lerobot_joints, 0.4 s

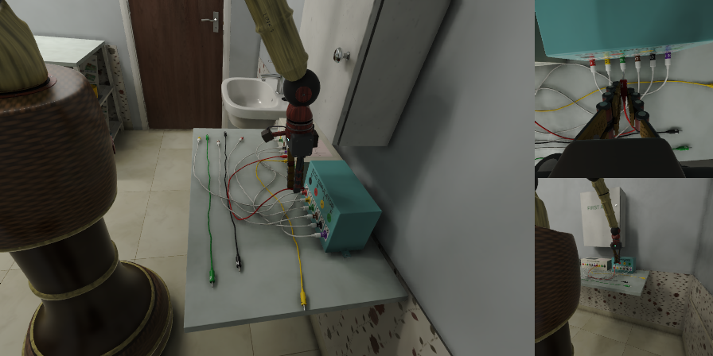R joints 28 42 32 74 1 25 -7, 628 -316 139, 12 -6 -99, -38 -93 1, 11. Torso joints 381. Base. Camera 207 -769 604, 46 66 -60, 86 -50 11
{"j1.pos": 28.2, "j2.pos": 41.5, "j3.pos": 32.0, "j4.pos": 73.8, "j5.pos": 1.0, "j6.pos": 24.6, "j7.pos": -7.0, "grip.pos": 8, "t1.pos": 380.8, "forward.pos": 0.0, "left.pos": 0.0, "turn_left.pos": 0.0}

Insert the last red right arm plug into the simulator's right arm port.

{"j1.pos": 27.7, "j2.pos": 45.8, "j3.pos": 31.0, "j4.pos": 69.8, "j5.pos": 3.2, "j6.pos": 25.1, "j7.pos": -11.2, "grip.pos": 0, "t1.pos": 380.8, "forward.pos": 0.0, "left.pos": 0.0, "turn_left.pos": 0.0}
